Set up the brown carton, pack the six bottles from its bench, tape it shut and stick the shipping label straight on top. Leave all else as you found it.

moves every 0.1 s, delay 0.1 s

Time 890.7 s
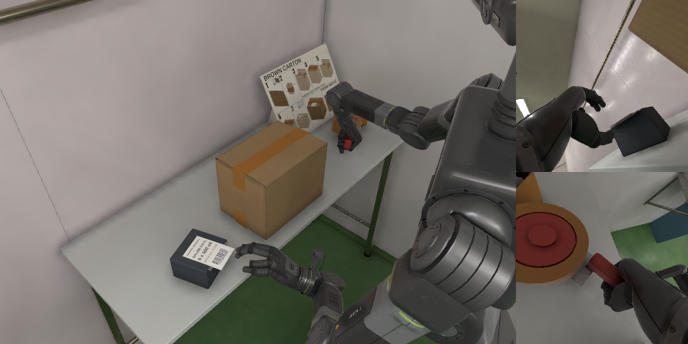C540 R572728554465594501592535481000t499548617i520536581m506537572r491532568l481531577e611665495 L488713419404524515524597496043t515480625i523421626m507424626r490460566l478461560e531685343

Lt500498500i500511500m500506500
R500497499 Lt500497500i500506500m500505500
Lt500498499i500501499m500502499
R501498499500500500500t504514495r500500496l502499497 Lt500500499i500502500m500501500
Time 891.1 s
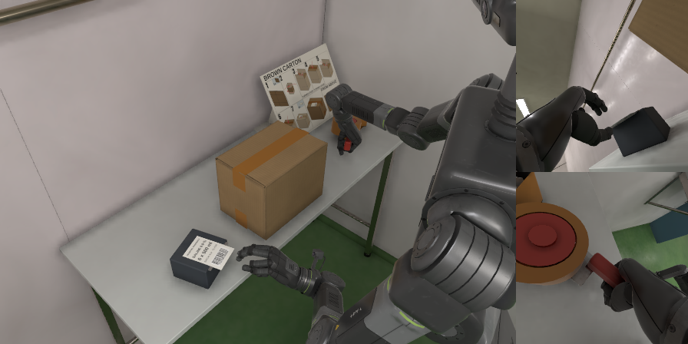C540 R572728554465594501592535481000t499548617i520536581m506537572r491532568l481531577e611665494 L488713419404524515524597496029t515475625i523431625m506432625r490460566l478461560e531685343

Rt502506498i500499498m500499498r500500498l501499497 Lt500497499i500503499m500502499
Rt500499500i500501500m500500499r500500499l500500499 Lt501487497i500508498m500506498r500500498l501499498
Rm500501500r500500499l500500499 Lt502477494i499511497m499511496r500500497
Rt499500500i500500501r500501499l500500499 Lt499504501i500497501m500498501r500501500l501500500
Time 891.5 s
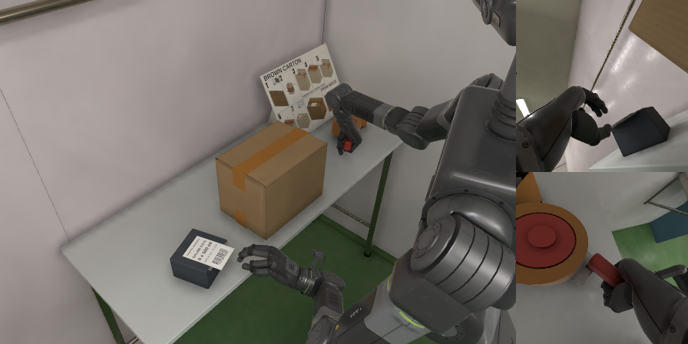C540 R572729554465593500592535480000t499544618i521537582m506536573r491532570l480532579e611665495 L488713419404524515524597496009t516463621i523439623m506438623r490460565l479460558e531685343

Rt499500500i500500501m500502500r499501499l500500499 Lt499511503i501494502r500500501l500500502
Rt501493502i500502510m499503511r499503510l499505508
Rt505481504i500523534m498521538r497524539l497523524 Lr500500501l500500501
Rt509473505i501548539m498537546r496550547l493553526
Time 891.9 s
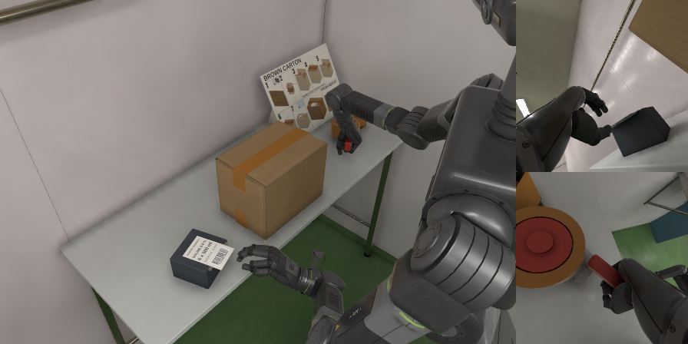C540 R572728554465594501592535480000t500536621i521543600m505541591r490536588l478541592e611665495 L488713419404524515524597496025t515473624i524433625m506433625r490460566l479461560e531685343

Rt507477503i500550525m499549535r497553533l494545517
Rt510485502i500524506m500525512r500525510l496531502
Rt508493501i500502500m500510502r501506502
Ri500499500r500499501l501500500
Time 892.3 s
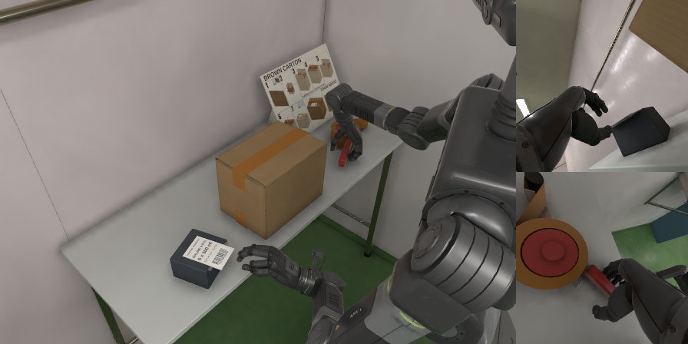C540 R573728554465594501592535481057t513512624i521586625m504582625r488583621l471590608e611665495 L488713419404524515524597496026t515474624i524433625m506433625r490460566l479461560e531685343

Ri500498501m500501501l501496501
Rt501499500i500498500l501496501
Ri500498500m500499500
R499499499
hold
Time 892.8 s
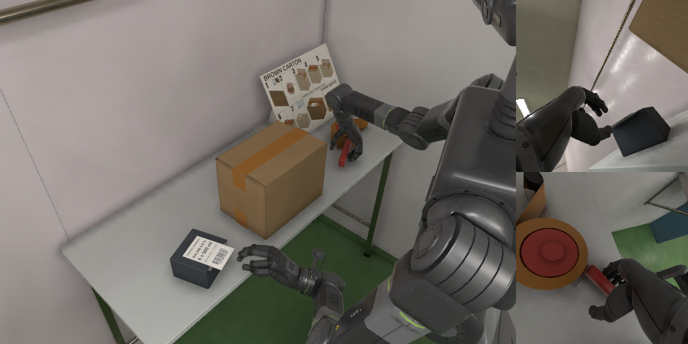C540 R573728554465594501592535481057t515511625i521584625m504583625r487583621l473585609e611665495 L488713419404524515524597496026t515474624i524433625m506433625r490460566l479461560e531685343

R500491499
R500480499
R500464500
R500453499
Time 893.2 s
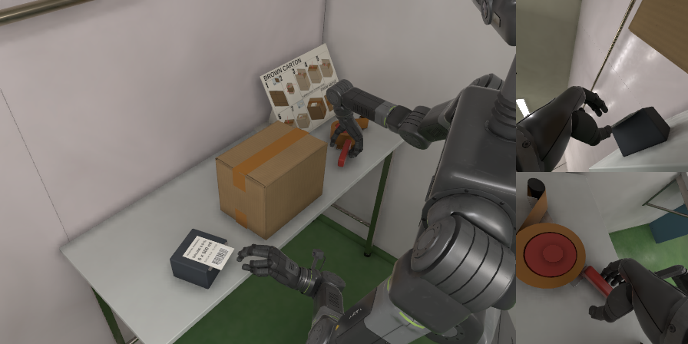C540 R572721554465594501592535481057t515511625i521584625m504583625r487583622l473585609e613665495 L488713419404524515524597496026t515474624i524433625m506433625r490460566l479461560e531685343

R501453499
R500463499e511485512
R500479499e512485512
R500491499
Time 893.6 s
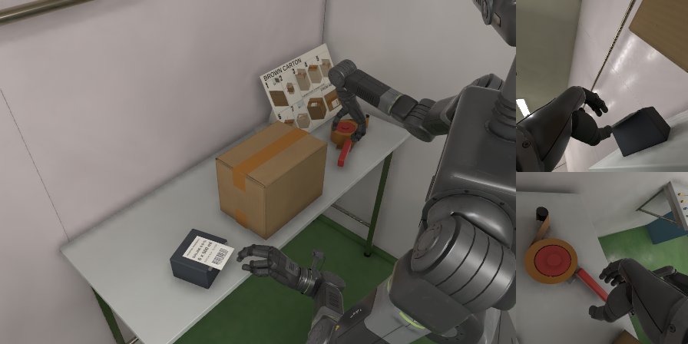C540 R573706554465594501592535481057t515511625i521583625m504583625r487583622l473585609e617659500 L488713419404524515524597496026t515474624i524433625m506433625r490460566l479461560e531686343

R500498499
hold
hold
Rt508504501i500506500m500502501r500501500
Rt536523497i502522496m500515502r500507501l499502499
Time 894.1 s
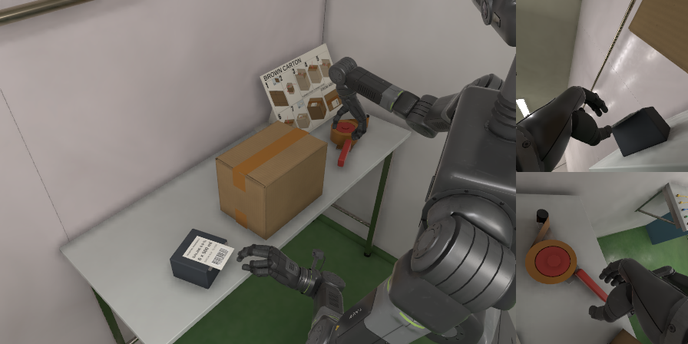C540 R573705554465594501592535481057t515511625i521583625m504583625r487583622l473585609e617659500 L488713419404524515524597496026t515474624i524433625m506433625r490460566l479461560e531686343

Rt552546482i504543486m500538498r499519499l496509497
Rt543564464i504545479m500556485r497541491l493520491
Rt507568455i503534478m500545481r496546482l491527485
Rt488548466i502516487m500524485r497532483l492523483
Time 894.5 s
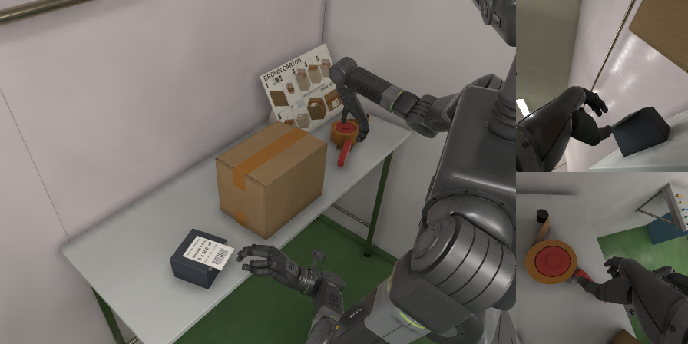C540 R573705554465594501592535481050t574567599i525631609m504634618r485617618l467601603e617659500 L488713419404524515524597496026t515474624i524433625m506433625r490460566l479461560e531686343

Rt485524483i501508492m500510491l495514488
Rt492509493m500508492r499509491
Rt495503498l499505495
Rt497501500r499505495 L497501500
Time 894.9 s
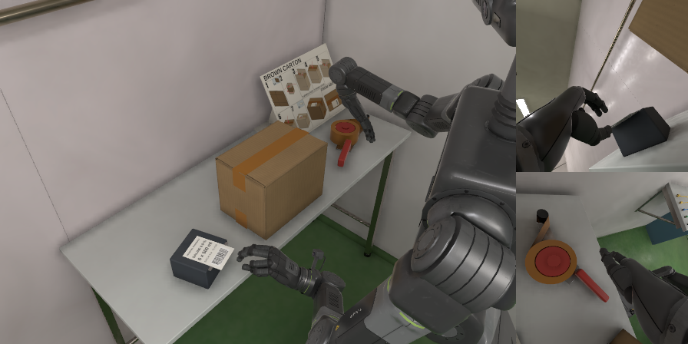C540 R573705554465594501592535481029t558603573i526643597m504652604r483642600l460620588e617659500 L488713419404524515524597496026t515474624i524433625m506433625r490460566l479461560e531686343

L494502501
L489503503
L485505506
L483505507
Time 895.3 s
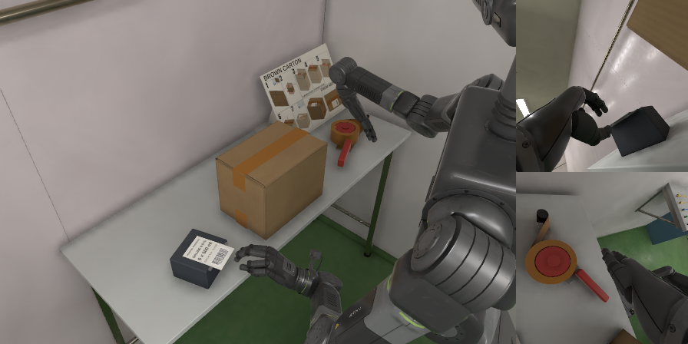C540 R573705554465594501592535481030t556604574i527643597m504653602r482645597l460623585e617659500 L485715420404524515524597496026t515474624i524433625m506433625r490460566l479461560e531685346

L484503506
L485502505
L486501505
L489500504
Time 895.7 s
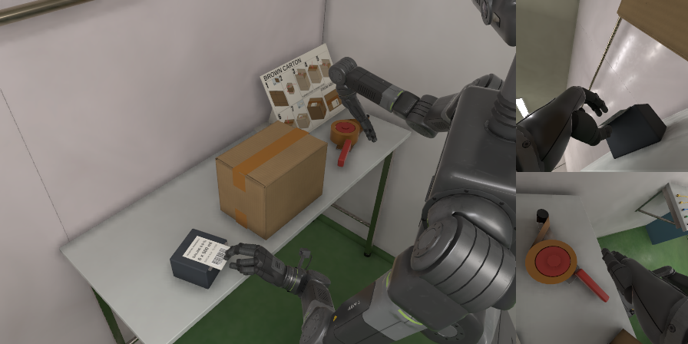C540 R573705554465594501592535481030t556604574i527643597m504653602r482645597l460623585e617659500 L478716423404524515523597496026t515474624i524433625m506433625r490460566l479461560e530684350

L491499503
L495499501
hold
hold
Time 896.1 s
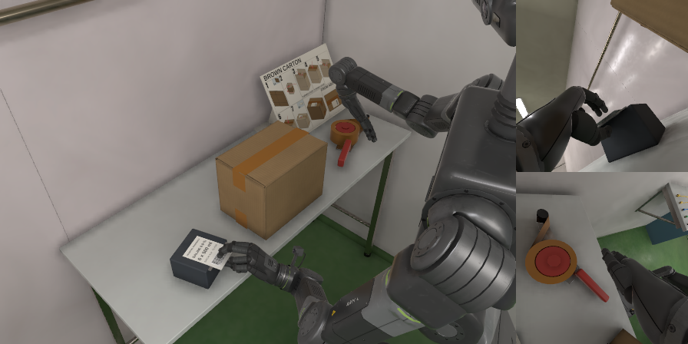C540 R573705554465594501592535481030t556604574i527643597m504653602r482645597l460623585e617659500 L475716424404524515524597496026t515474624i524433625m506433625r490460566l479461560e530684352

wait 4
L501500499
hold
hold
Lt500499500i500501500m500501500
Lt500495500i500505500m500505500
hold
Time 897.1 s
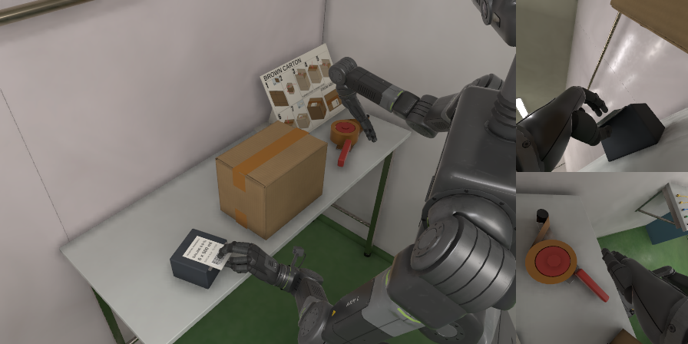C540 R573705554465594501592535481030t556604574i527643597m504653602r482645597l460623585e617659500 L475717424404524515524597496025t515473624i524434625m506433625r490460566l479461560e530684352

Lt500495500i500505500m500505500
Lt500496500i500505500m500505500
Lt500496500i500505500m500505500
Lt500496500i500505500m500505500
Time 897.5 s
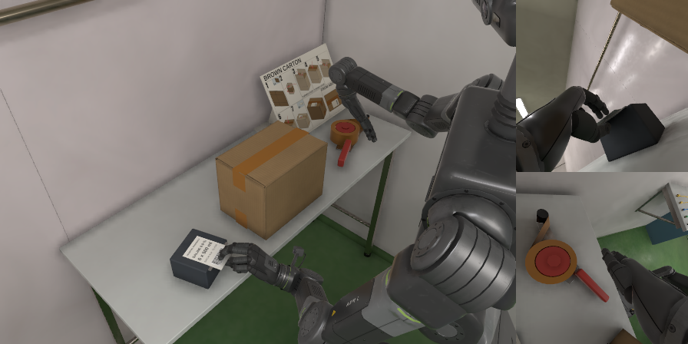C540 R573705554465594501592535481030t556604574i527643597m504653602r482645597l460623585e617659500 L475717424404524515524597496011t515467624i524441625m506440625r490460566l479461560e530684352

Lt500496500i500505500m500505500
Lt499496500i500506500m500505500
Lt499496500i500505500m500505500
Lt500496500i499500499m500500499
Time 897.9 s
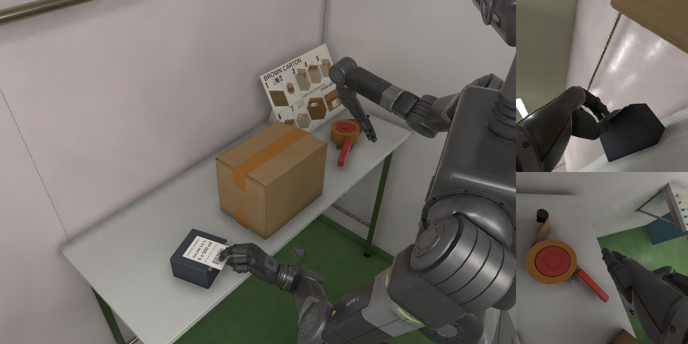C540 R573705554465594501592535481030t556604574i527643597m504653602r482645597l460623585e617659500 L475716424404524515524597496001t515462624i525446626m507446626r490460566l479461560e530684352

Lt500495500m500499499
L499500499t501494498i498506498m499505498r500500499l500500499
Lt502487494i498511497m499509496r500500497l500500497
Lt503480490i497514495m499513494
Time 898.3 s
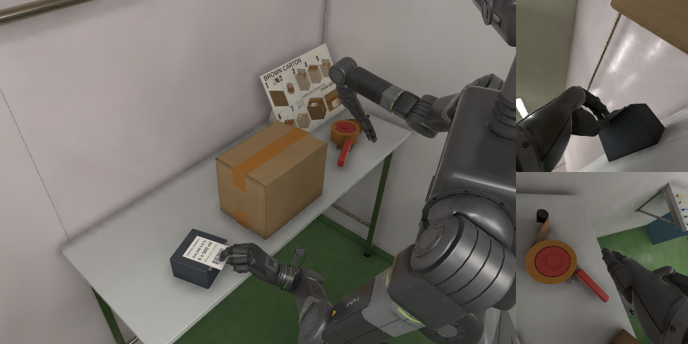C540 R573705554465594501592535481030t556604574i527643597m504653602r482645597l460623585e617659500 L475716424404524515524597496000t515460625i524446626m506446625r490460566l479461559e530684352

Lm499510495r500500497l501500497
L502499498i497511496m499509496r500500497
L504498497r500500497l501499498
L508495495t502481492r500500497l500499498e497500494
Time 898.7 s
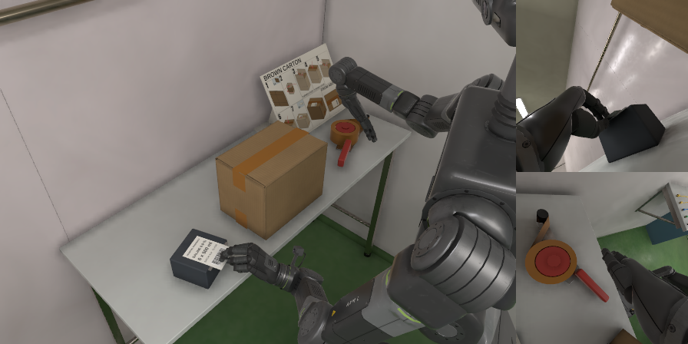C540 R573706554465594501592535481030t556604574i527643597m504653602r482645597l460623585e617659500 L475716424404524515524597496000t515459624i523448626m506448625r490460562l479461556e530684351

L512492493i498511495r500500497l500500498
L518484491l500500498
L518476492t503482493m499510495r500499498l500499498
L513464493
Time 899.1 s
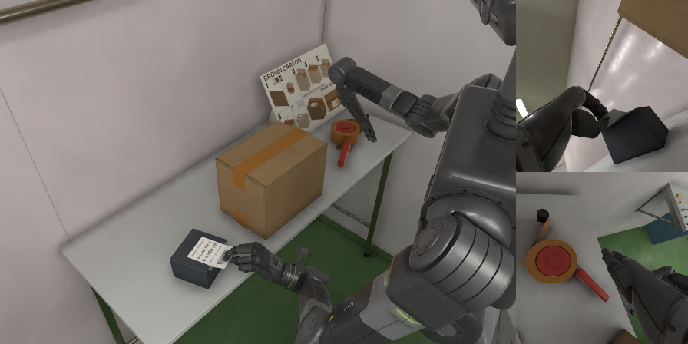C540 R573705554465594501592535481030t556604574i527643597m504653602r482645597l460623585e617659500 L480711422404524515524597496000t514458623i524449625m506448626r490460559l479460553e528684345

L509454495
R497496499500496501500 L505450498501501501500t503482492i497510496m499510494r500499499l500499499e491497481
R495492499499491503500 L502454502501503502500e491496487
R492487500499484506500 L500466505502506503500e489494493
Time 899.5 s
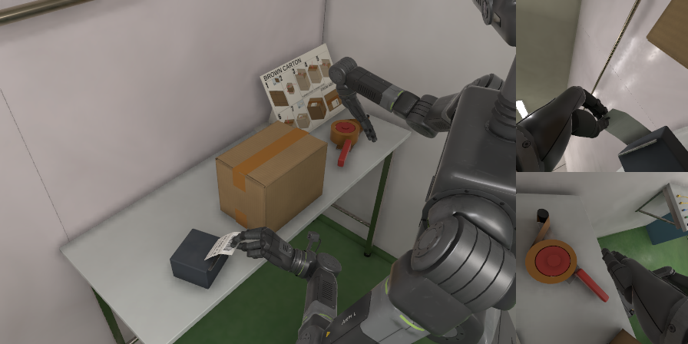C540 R572705554464593499592536484030t556604574i527643597m504653602r482645597l460623585e617659500 L484693421404524516524597496000t515458624i524449626m505448625r490459557l478458552e524682336

R488483500499477509500e513484510 L498476510503508505500r499499499
R486481499499473509500e519475515 L497483512504510505500
R486480498498472509500e518473515 L497486512504511505500
R487480496498472509500e512481510 L498486512504511504500
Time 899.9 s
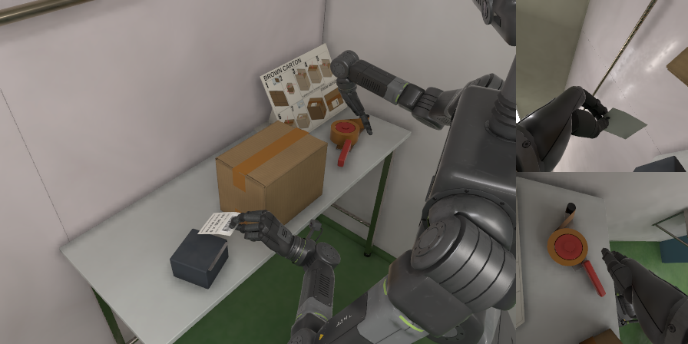C540 R567698553456588484588546514030t556604574i527644597m504653602r482645597l460623585e623650505 L484683426406518529518598498000t514458623i524449626m505448625r490458556l478458551e519679335

R488479495499472509500 L498485512504511504500
R489480493499472509500 L498485512503511504500
R489481492499472508500 L498487512503511504500
R491481492500471508500 L498486513503512504500
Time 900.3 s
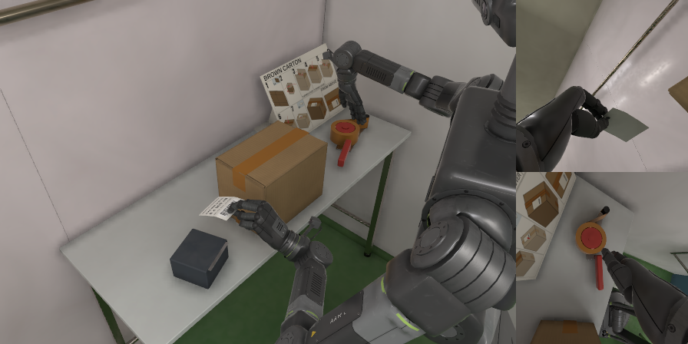C540 R562690550456582464569557545030t556604574i527644597m504653602r482645597l460623585e626646507 L483677432411511544512599500000t514458623i524449626m505448625r490458556l478458551e514676335

R491481491500471508500 L499486513503512503500t502482493i497511495r500499499
R493482489500472508500 L499486512503512503500
R494483489501472507500 L500487512503512503500
R495483488501472507500 L500487513502512503500
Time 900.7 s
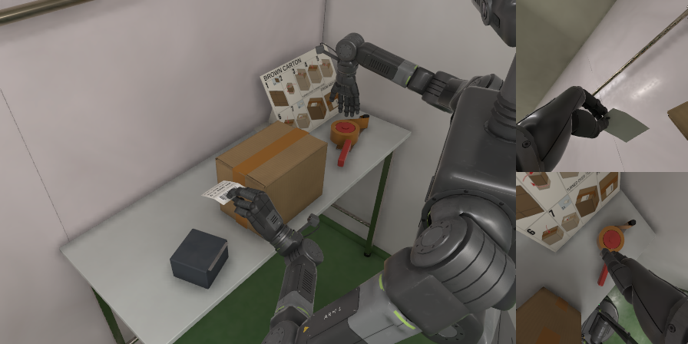C540 R558683546466578447538563568030t556604574i527644597m504653602r482645597l460623585e628644508 L483672438419504559507600503000t514459624i524449625m505448625r490457556l478458551e510673336

R495483487501471508500 L500487513502513503500e487487504
R497485487501472508500 L501487513502513503500e487486505
R499486487501472508500 L502487513502513502500e488487505
R499487486502472508500 L503488514502513502500
